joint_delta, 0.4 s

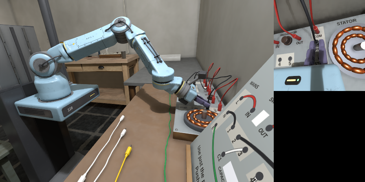R joints -30 68 -47 91 -17 -41 -105, 786 26 57, 85 1 -53, 1 -100 -1, 11. Torso joints 515. Base. Camera 693 -494 304, -31 88 -35, 95 31 -7

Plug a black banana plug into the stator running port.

R502516503490507502499489 B500500500
